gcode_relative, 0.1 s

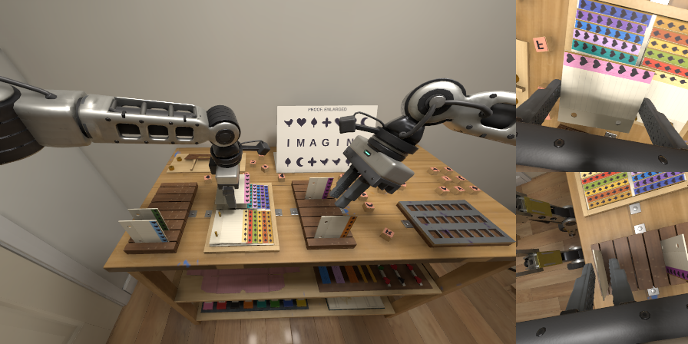R 363 -185 151, -8 41 -91, 100 -1 -9, 20. L 474 55 79, 19 0 -98, -98 1 -19, 99. Base. Head -2 40. Camera 125 -3 431, 76 -3 -65, -3 -100 0

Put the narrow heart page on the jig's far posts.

T1 G91 G1 X-2.3 Y-11.4 Z-5.5 A0.0 B-0.9 C0.0 S19.9
T2 G91 G1 X5.4 Y1.0 Z-6.7 A-0.2 B3.2 C0.0 S94.0
